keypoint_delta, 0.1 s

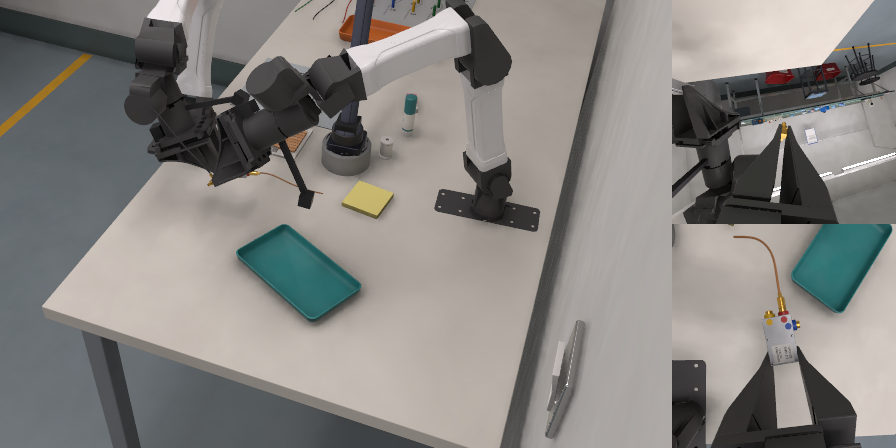R -165 926 1138, 37 89 -25, -6 -25 -97, 29. L -151 838 995, -83 55 5, -29 -37 -88, 7. Camera 1028, 3 68 73, 100 -4 0

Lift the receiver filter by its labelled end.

R485477503498497475513491498 L504492510507508537504496526
